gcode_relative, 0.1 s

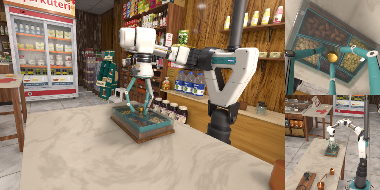R 482 -99 69, -1 -2 -100, 4 -100 2, 47, tips 0 -30 199, 25 15 199, -26 15 199. Base. Camera 801 405 277, -52 -82 -23, -85 53 6

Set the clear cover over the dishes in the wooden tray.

G91 G1 X0.3 Y0.5 Z16.4 A0.0 B0.0 C0.0 S12.5
M100 (thumb) 0.0 11.6 -3.7
M100 (index) -13.8 -8.0 -5.2
M100 (middle) 14.0 -8.3 -5.4
